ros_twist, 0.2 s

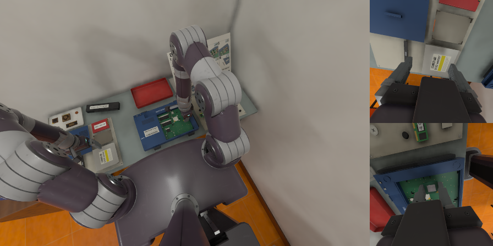R 350 -177 79, -1 -1 -100, -100 1 1, 34. L 361 363 102, 0 -1 -100, 0 -100 1, 94. Base. Camera -3 -23 863, 37 -16 -91, -40 -92 0

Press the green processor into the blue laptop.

right_twist: {linear: {x: 0.080, y: 0.166, z: -0.027}, angular: {x: 0.00, y: 0.00, z: 0.00}}
right_gripper: {position: 0.031}
left_twist: {linear: {x: 0.000, y: 0.000, z: 0.000}, angular: {x: 0.00, y: 0.00, z: 0.00}}
left_gripper: {position: 0.094}
cmd_vel: {linear: {x: 0.000, y: 0.000}, angular: {z: 0.00}}
